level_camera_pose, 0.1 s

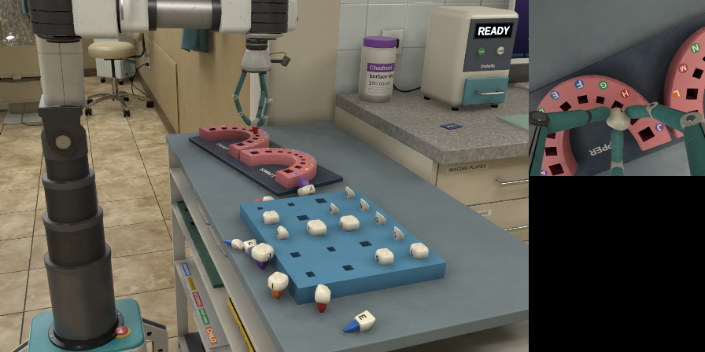R -18 434 1507, 0 100 0, -36 0 -93, 20, tips 0 -15 199, 14 9 199, -14 9 199. Base. Camera 527, 1 37 93, 100 -2 0
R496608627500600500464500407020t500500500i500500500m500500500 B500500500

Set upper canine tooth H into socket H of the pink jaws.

R496609627500600500464500407005t500510497i484492494m517492493
